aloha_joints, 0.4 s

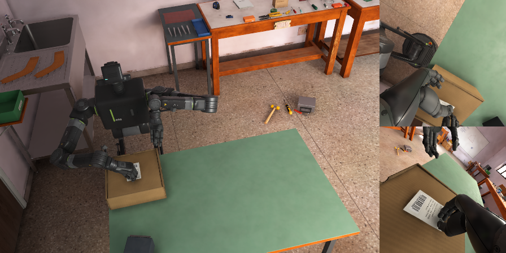R joints 79 26 -59 94 93 -77 -29, 482 -1 113, 0 5 -100, -2 100 5, 6, tips 13 36 124, 21 56 125, 4 56 125, -13 57 121, -28 59 109. L joints 108 56 -67 143 100 -96 -110, 361 170 207, 79 -28 -55, 52 -15 84, 57, tips 15 -9 125, 21 -88 126, 4 -74 125, -13 -90 122, -27 -91 109. Torso joints 191. Base. Camera 1657 236 1499, -73 7 -68, 17 98 -8
[1.881, 0.979, -1.167, 2.502, 1.737, -1.676, -1.913, 0.60, 0.015, -0.009, 0.125, 0.021, -0.088, 0.126, 0.004, -0.074, 0.125, -0.013, -0.090, 0.122, -0.027, -0.091, 0.109, 1.384, 0.454, -1.031, 1.645, 1.624, -1.351, -0.514, 0.06, 0.013, 0.036, 0.124, 0.021, 0.056, 0.125, 0.004, 0.056, 0.125, -0.013, 0.057, 0.121, -0.028, 0.059, 0.109, 0.191, 0.000, 0.000, 0.000]

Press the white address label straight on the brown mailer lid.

[1.823, 1.239, -1.088, 2.447, 1.824, -1.679, -2.350, 0.60, 0.015, -0.009, 0.125, 0.021, -0.089, 0.126, 0.004, -0.074, 0.125, -0.013, -0.090, 0.122, -0.027, -0.091, 0.108, 1.378, 0.454, -1.033, 1.640, 1.622, -1.349, -0.521, 0.08, 0.014, 0.034, 0.125, 0.021, 0.057, 0.125, 0.004, 0.057, 0.125, -0.013, 0.057, 0.121, -0.028, 0.060, 0.109, 0.191, 0.000, 0.000, 0.000]
